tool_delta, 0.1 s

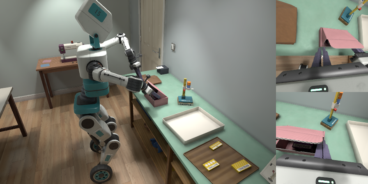R 149 805 1357, 67 68 28, 39 -1 -92, 2. L 12 733 1531, 38 92 -10, 49 -29 -82, 8. Base. Camera 896, -1 49 87, 100 2 0

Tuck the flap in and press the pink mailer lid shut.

R500500500500500500498 L498504486495485492492 B500500500
